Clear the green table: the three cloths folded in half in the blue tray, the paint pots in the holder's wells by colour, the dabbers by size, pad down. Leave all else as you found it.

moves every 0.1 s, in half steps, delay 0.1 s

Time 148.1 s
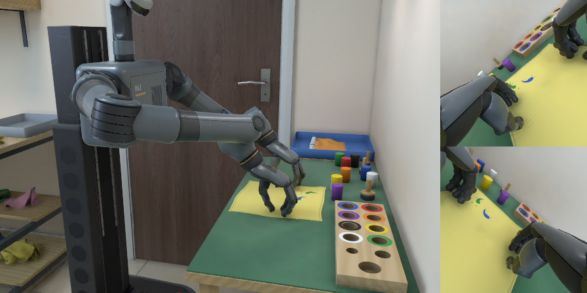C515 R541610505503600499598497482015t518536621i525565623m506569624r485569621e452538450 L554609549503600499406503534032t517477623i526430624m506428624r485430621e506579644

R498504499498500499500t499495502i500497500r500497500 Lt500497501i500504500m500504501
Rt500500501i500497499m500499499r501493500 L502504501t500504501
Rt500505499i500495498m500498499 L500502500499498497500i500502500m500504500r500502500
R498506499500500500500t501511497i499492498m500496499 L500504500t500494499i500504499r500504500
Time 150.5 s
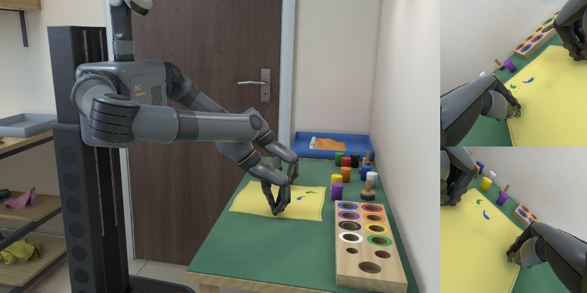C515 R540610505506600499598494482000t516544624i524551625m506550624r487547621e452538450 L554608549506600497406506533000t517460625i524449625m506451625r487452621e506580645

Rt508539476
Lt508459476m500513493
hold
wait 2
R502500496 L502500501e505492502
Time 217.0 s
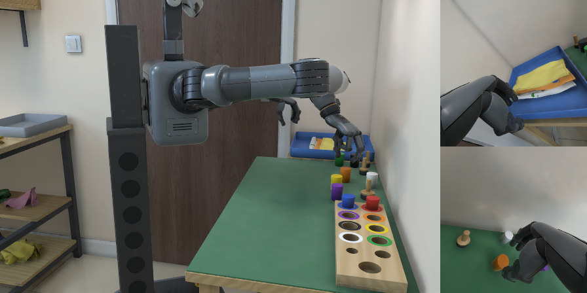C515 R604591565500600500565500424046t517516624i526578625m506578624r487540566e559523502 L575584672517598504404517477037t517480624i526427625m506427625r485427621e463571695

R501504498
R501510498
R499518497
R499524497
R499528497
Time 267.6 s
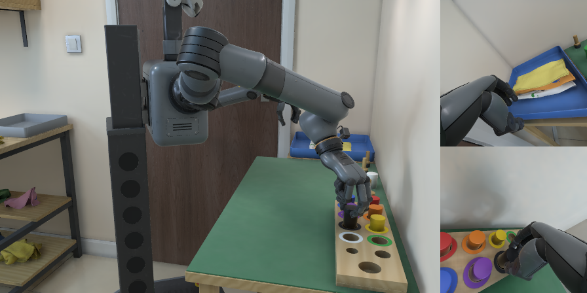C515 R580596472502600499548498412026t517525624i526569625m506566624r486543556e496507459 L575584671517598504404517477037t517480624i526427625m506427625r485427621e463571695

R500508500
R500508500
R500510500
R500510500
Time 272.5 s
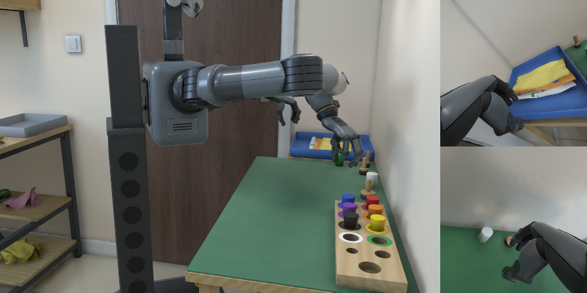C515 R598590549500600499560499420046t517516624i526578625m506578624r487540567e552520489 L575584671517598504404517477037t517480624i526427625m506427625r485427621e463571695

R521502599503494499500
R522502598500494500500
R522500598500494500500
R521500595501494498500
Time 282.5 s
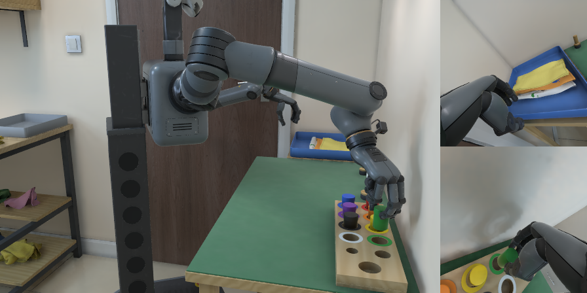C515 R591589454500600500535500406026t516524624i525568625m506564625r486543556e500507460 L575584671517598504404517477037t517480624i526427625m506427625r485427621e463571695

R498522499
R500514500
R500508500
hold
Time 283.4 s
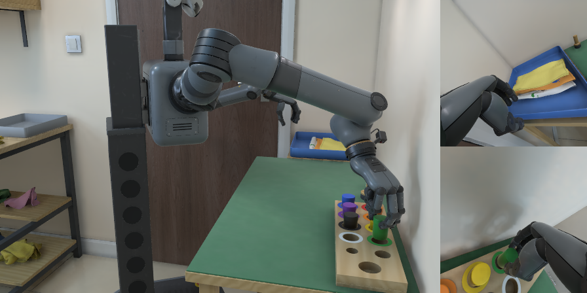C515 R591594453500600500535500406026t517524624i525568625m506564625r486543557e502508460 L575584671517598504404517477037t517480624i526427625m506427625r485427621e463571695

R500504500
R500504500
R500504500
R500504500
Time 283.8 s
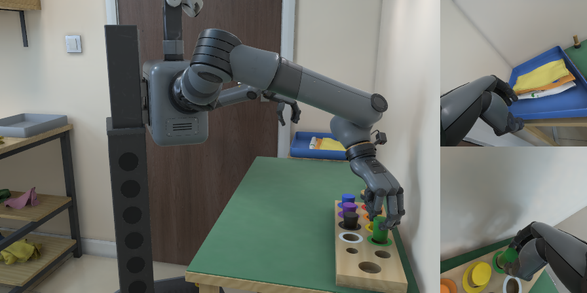C515 R591595453500600500535500406026t517523624i525568625m506564625r487542557e503508460 L575584671517598504404517477037t517480624i526427625m506427625r485427621e463571695

hold
R500502500
R500504500
R500506500
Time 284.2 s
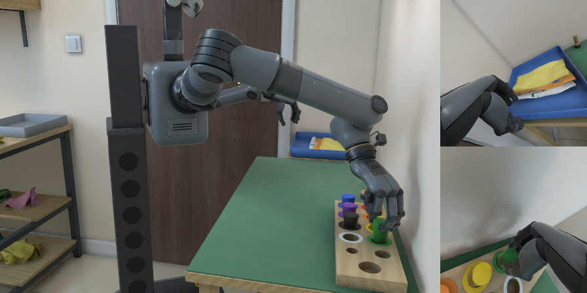C515 R591596453500600500535500406026t517523624i525568625m506564625r487542557e503508460 L575584671517598504404517477037t517480624i526427625m506427625r485427621e463571695

R500506500
R500508500t500508498m500498499
R500508500
R500510500
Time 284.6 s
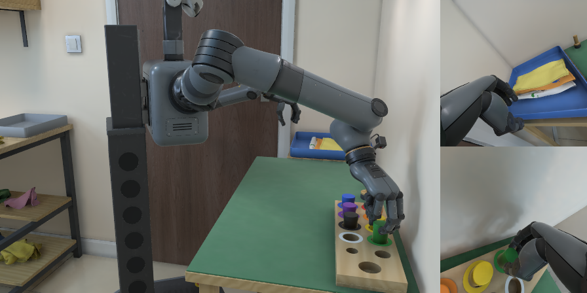C515 R591598453500600500535500406026t517524624i525568625m506565625r487542557e504508460 L575584671517598504404517477037t517480624i526427625m506427625r485427621e463571695

R500510500
R500508500
R500506500
R500504500
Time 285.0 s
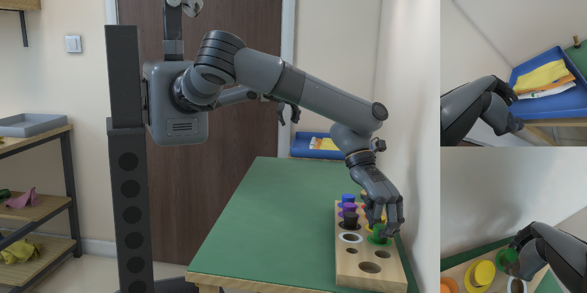C515 R591600453500600500535500406026t516524623i525568625m506565625r487542557e505509460 L575584671517598504404517477037t517480624i526427625m506427625r485427621e463571695

R500504500
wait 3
Rt500503500i500498500m500498500
Rt501500500i500499500m500499500
Rt500499500i500501500m500501500
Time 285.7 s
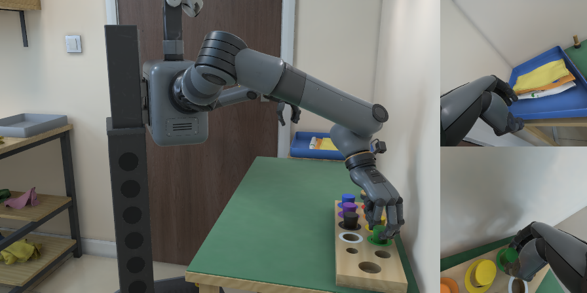C515 R591600453500600500535500406026t516524623i525568625m506565625r487542557e505509460 L575584671517598504404517477037t517480624i526427625m506427625r485427621e463571695

Rt500499500i500502500m500502500
Rt500498500i500503500m500503500
Rt500497500i500503500m500503500
Rt500492500i501508500m500511500r500499503
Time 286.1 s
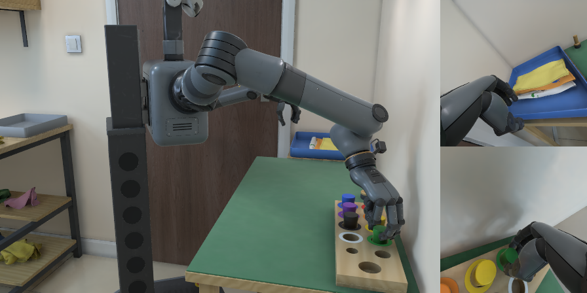C515 R591600453500600500535500406030t517522624i526571625m506567625r487542557e505509460 L575584671517598504404517477037t517480624i526427625m506427625r485427621e463571695

Rt500495500r500498506
Ri500504500r500498506
Rr500499506
hold
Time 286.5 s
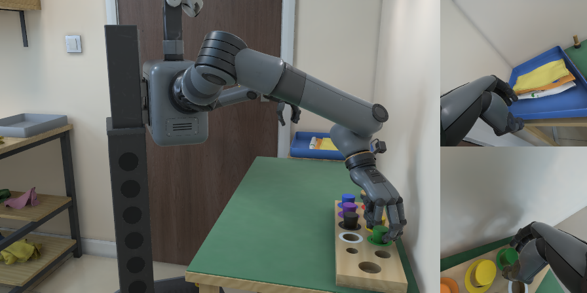C515 R591600453500600500535500406045t516516624i526578625m506577625r487540562e505509460 L575584671517598504404517477037t517480624i526427625m506427625r485427621e463571695

hold
hold
Rr500500501
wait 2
R498494499
R498486499
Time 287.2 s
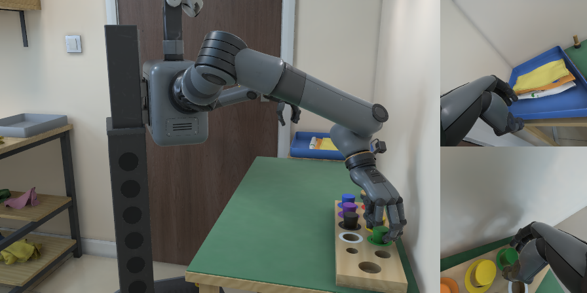C515 R591600453500600500535500406045t516516624i526578625m506578625r487540567e505509460 L575584671517598504404517477037t517480624i526427625m506427625r485427621e463571695

R499474502
R501462503
R503454512e484500497
R507454527501502498500
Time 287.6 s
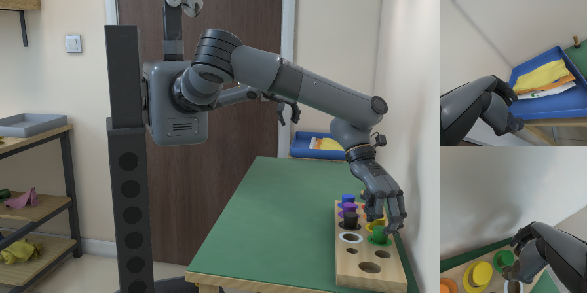C515 R591595454500600500535500406045t516516624i526578625m506578625r487540567e503508460 L575584671517598504404517477037t517480624i526427625m506427625r485427621e463571695

R516472553501504498500
R523494576501506498500
R527502591502506496500
R529502596502506496500
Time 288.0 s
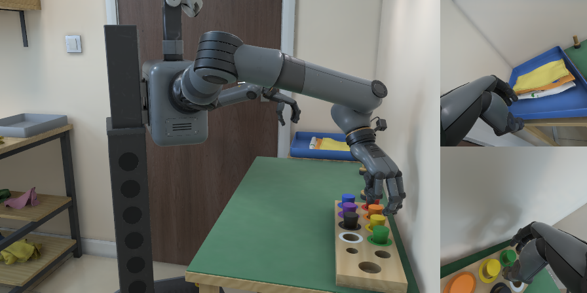C515 R594589464502600500533500405045t516516624i526578625m506578625r487540567e506509460 L575584671517598504404517477037t517480624i526427625m506427625r485427621e463571695

R529502596502506496500
R527504595502506496500
R527504595501506494500
R527502595501506494500
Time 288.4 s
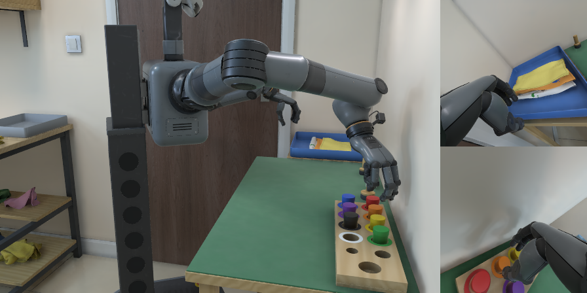C515 R600589482504600501529500404045t516516624i526578625m506578625r487540567e519513463 L575584671517598504404517477037t517480624i526427625m506427625r485427621e463571695

R527502595502506496500e569514537
R529502596502506496500
R529502596502506496500
R527504595502506496500
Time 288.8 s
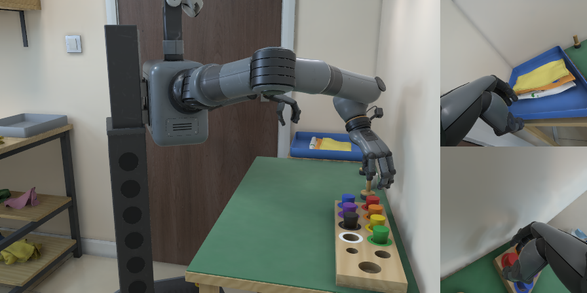C515 R607590506509600501524499403045t516516624i526578625m506578625r487540567e535517471 L575584671517598504404517477037t517480624i526427625m506427625r485427621e463571695

R526502593502506496500
R527502591502506495500
R525502586502506495500
R522502578502504496500
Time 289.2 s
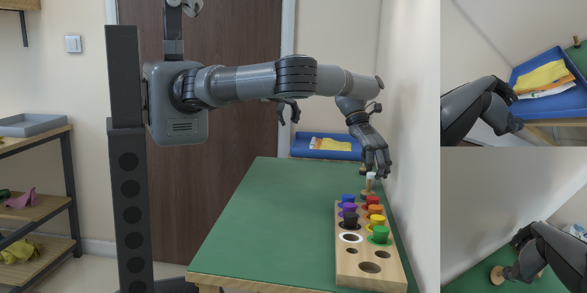C515 R613590526512599502519500402045t516516624i526578625m506578625r487540567e548521484 L575584671517598504404517477037t517480624i526427625m506427625r485427621e463571695

R518502567501504498500
R517502560502504496500
R514500552
R513500545499502497500
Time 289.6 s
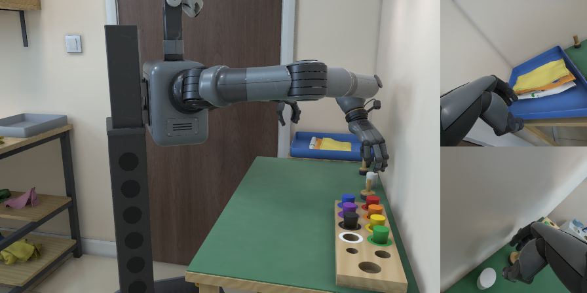C515 R618591542514599502515500401045t516516624i526578625m506578625r487540567e556524496 L575584672517598504404517477037t517480624i526427625m506427625r485427621e463571695

R510500535499502497500
R507502527501502498500
R505500518
R504500511
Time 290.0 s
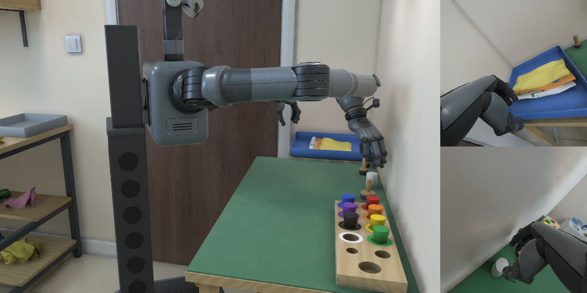C515 R620591550515599502514500401045t516516624i526578625m506578625r487540567e560526504 L575584672517598504404517477037t517480624i526427625m506427625r485427621e463571695

hold
hold
hold
R500504500
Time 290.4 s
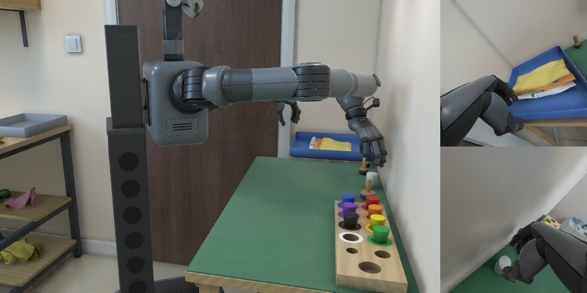C515 R621591551515599502514500401045t516516624i526578625m506578625r487540567e560526505 L575584671517598504404517477037t517480624i526427625m506427625r485427621e463571695

R500510500
R498518499
R498524499
R498526499
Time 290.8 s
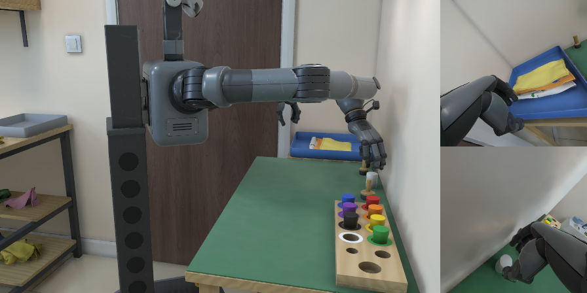C515 R621593551515599502514500401045t516516624i526578625m506578625r487540567e560527505 L575584671517598504404517477037t517480624i526427625m506427625r485427621e463571695

R500526500
R500524500
R500520500
R500516500
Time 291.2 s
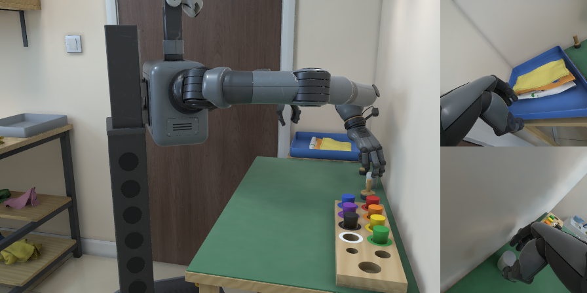C515 R620599551515599502514500401045t516516624i526578625m506578625r487540567e561529506 L575584671517598504404517477037t517480624i526427625m506427625r485427621e463571695

R500512500
R501508498
R499506497
hold
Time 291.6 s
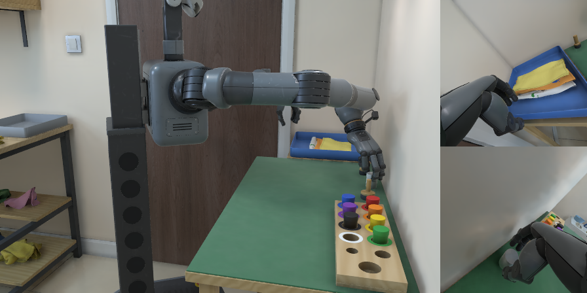C515 R621602551515599502514500401045t516516624i526578625m506578625r487540567e561531506 L575584671517598504404517477037t517480624i526427625m506427625r485427621e463571695

R500500500
Rt500503500i500497499m500497499
hold
Rt501507499i500496499m500496499r500500498
Rt500501500i500500501m500500501r500501500
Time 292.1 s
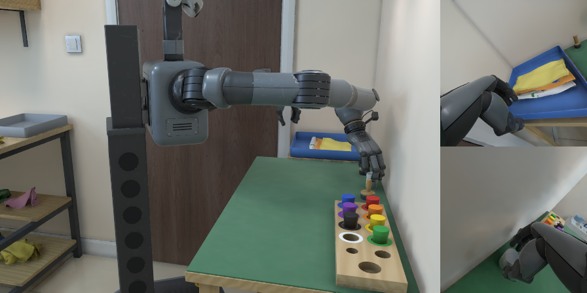C515 R621602551515599502514500401041t516518624i526575624m506576624r487540567e561531506 L575584671517598504404517477037t517480624i526427625m506427625r485427621e463571695

Rt500504500i500498500m500498500r500500499
Rt500500501i500499500r500500501
Rt500504500i499495500m500495500
Rt500504500m500495500
Rt500505500i500495500m500495500
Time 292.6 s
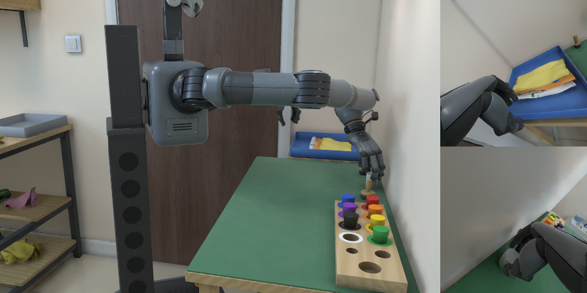C515 R621602551515599502514500401034t517522624i526573625m506572624r487540566e561531506 L575584671517598504404517477037t517480624i526427625m506427625r485427621e463571695

Rt500504500i499495500m500495500
Rt500499500i500499500m500495500
Rt500502500i500499500m500500499
Rt501507498i500497499m500499499r500500499
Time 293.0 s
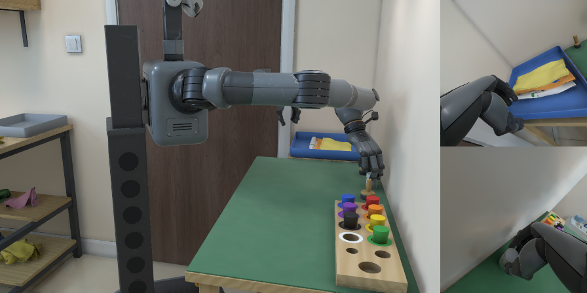C515 R621602551515599502514500401029t517523624i526569625m506567625r487540567e561531506 L575584671517598504404517477037t517480624i526427625m506427625r485427621e463571695

Rt501512498i500495499m500498499r500500497
Rt501509498i500496499
Ri500495499r500500497
Rr500500497
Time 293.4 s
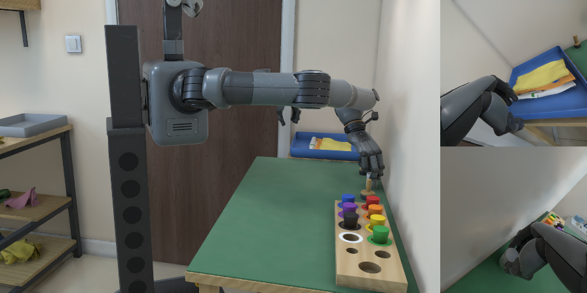C515 R621602551515599502514500401027t517525624i526569625m506568624r487540564e561531506 L575584671517598504404517477037t517480624i526427625m506427625r485427621e463571695

Rm500496499r500500497
Rt501508498r500500497
Rt501509498r500500497
hold
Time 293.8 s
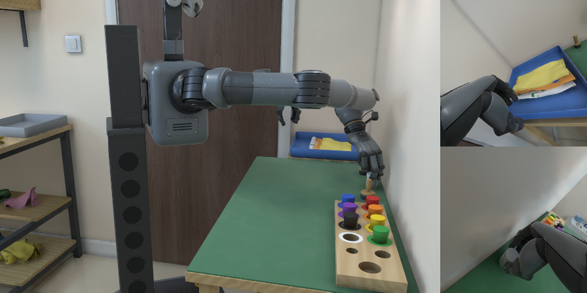C515 R621602551515599502514500401026t517525623i526569625m506567624r487540560e561531506 L575584671517598504404517477037t517480624i526427625m506427625r485427621e463571695

Ri500494499r500501498
Rr500501498
hold
R500494500t501510498r500501499
R497488501
R497476501r500501499
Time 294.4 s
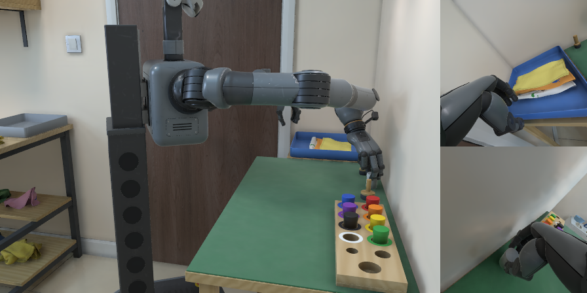C515 R621602551515599502514500401026t517525623i526569625m506567624r487541557e561531506 L575584671517598504404517477037t517480624i526427625m506427625r485427621e463571695

R497468501
R496456500m500496499
R494446499
R492436494
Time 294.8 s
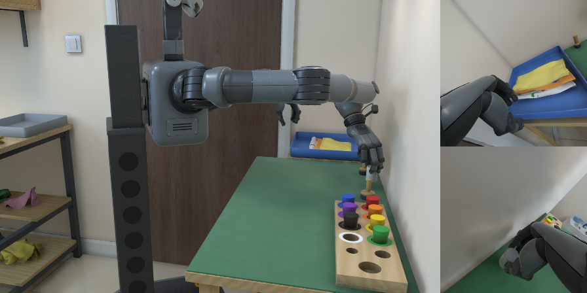C515 R620595551515599502514500401026t517525623i526569625m506567624r486542556e560528505 L575584671517598504404517477037t517480624i526427625m506427625r485427621e463571695

R486436483
R475458454500498500500
R465484425500496500500
R462498413500494500500
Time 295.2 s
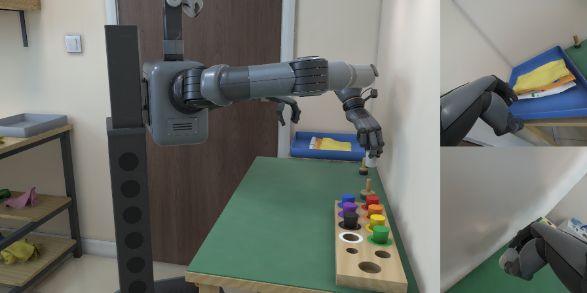C515 R617583547516599502514500401026t517525623i526569625m506567625r486542556e557522498 L575584672517598504404517477037t517480624i526427625m506427625r485427621e463571695

R460500412500494500500
R461502415497494501500
R461500415497494501500
R460502412
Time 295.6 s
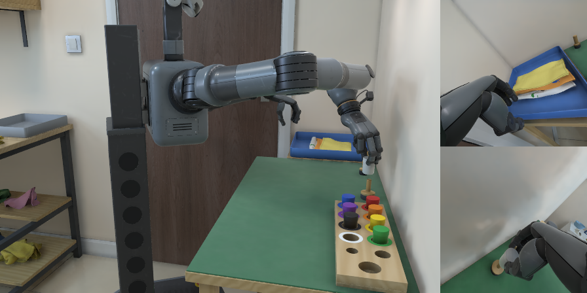C515 R608583528516599503519499402026t517525623i526569625m506567625r486542556e545518481 L575584671517598504404517477037t517480624i526427625m506427625r485427621e463571695

R460500412500496500500
R462500413500494500500
R461500415500494500500
R460502414499494502500
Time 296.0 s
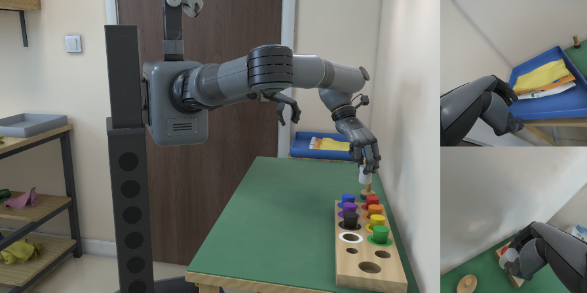C515 R600583509516599503523499403026t517525623i526569625m506567625r486542556e529514468 L575584671517598504404517477037t517480624i526427625m506427625r485427621e463571695

R460500414
R460500412497496501500
R461500415498494499500
R462500417500494500500
